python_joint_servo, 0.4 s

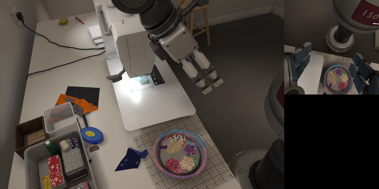R joints 16 44 103 -10 66 -8, 353 -132 262, -55 0 -84, 1 100 -1, 95. Torso joints 168. Camera 563 207 582, -13 -69 -71, -96 27 -8
arm.servo_j([0.274, 0.769, 1.793, -0.169, 1.149, -0.147])
arm.gripper.move(0.095)
torso.move(0.168)

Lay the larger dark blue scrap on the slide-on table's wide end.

arm.servo_j([0.516, 0.802, 1.808, 0.282, 1.042, -0.115])
arm.gripper.move(0.088)
